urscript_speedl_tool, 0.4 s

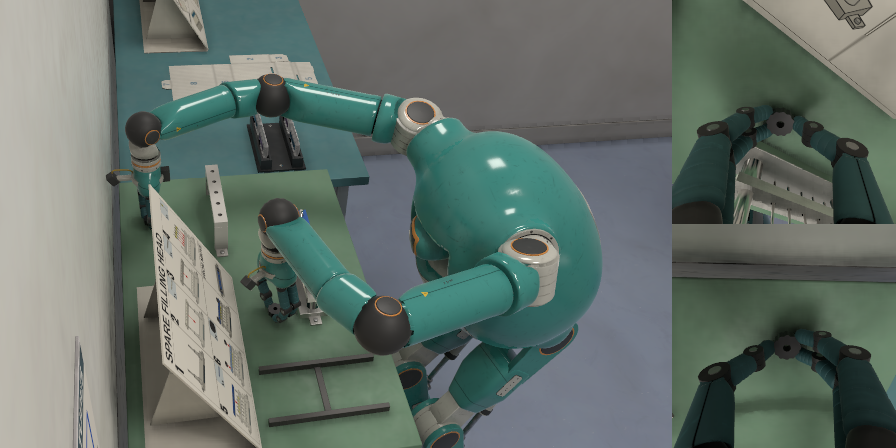R -306 1180 1346, 0 100 0, -29 0 96, 20, tips 0 -18 145, 12 20 146, -12 19 146. L -22 1180 1105, 0 100 1, -68 -1 73, 19, tips 0 17 145, 12 -20 146, -12 -19 146. Base. Camera 1202, 6 65 76, 100 -8 0

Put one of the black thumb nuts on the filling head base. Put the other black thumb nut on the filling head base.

speedl(in_tool([-0.075, -0.039, -0.113, 0.00, 0.00, -0.44]), a=5) # right
rq_move(244) # right
set_thumb([0.000, 0.000, 0.000]) # right
set_index([0.000, -0.004, -0.003]) # right
set_middle([0.000, -0.003, -0.003]) # right
speedl(in_tool([-0.004, -0.001, -0.113, 0.00, 0.00, -0.45]), a=5) # left
rq_move(246) # left
set_thumb([0.000, 0.000, 0.000]) # left
set_index([0.000, 0.003, 0.000]) # left
set_middle([0.000, 0.000, 0.000]) # left
set_base([0.000, 0.000, 0.000])
